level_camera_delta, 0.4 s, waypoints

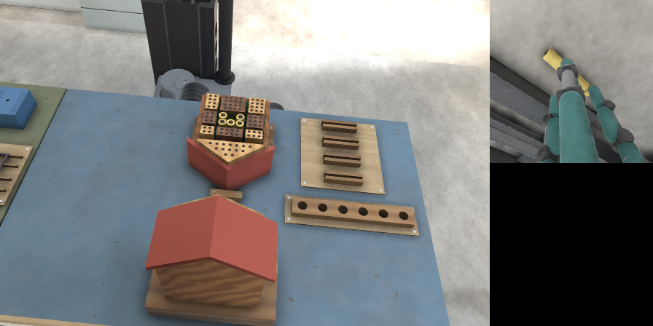R 283 1582 966, 0 100 -1, -16 -1 -99, 46. Base. Camera 1666, 5 81 58, 100 -6 0

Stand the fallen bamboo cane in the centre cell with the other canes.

R499531501501499500500
